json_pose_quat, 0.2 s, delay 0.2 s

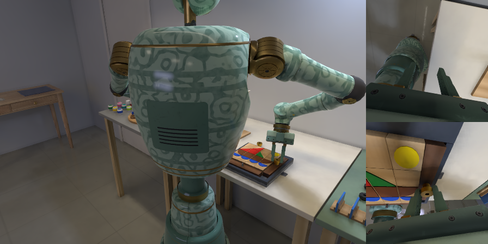R 203 -331 59, -49 8 -87, -16 -99 0, 25. L 273 125 86, 1 1 -100, 81 -58 1, 49. Base. Camera -774 -186 628, 89 25 -38, 25 -97 -4
{"right": {"position": [0.203, -0.331, 0.059], "rotation": [0.023, -0.963, 0.080, 0.256], "gripper": 0.025}, "left": {"position": [0.273, 0.125, 0.086], "rotation": [0.000, 0.890, 0.457, 0.006], "gripper": 0.049}, "base": [0.000, 0.000, 0.000]}

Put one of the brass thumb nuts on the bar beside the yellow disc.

{"right": {"position": [0.201, -0.334, 0.058], "rotation": [0.127, -0.834, 0.487, 0.224], "gripper": 0.015}}
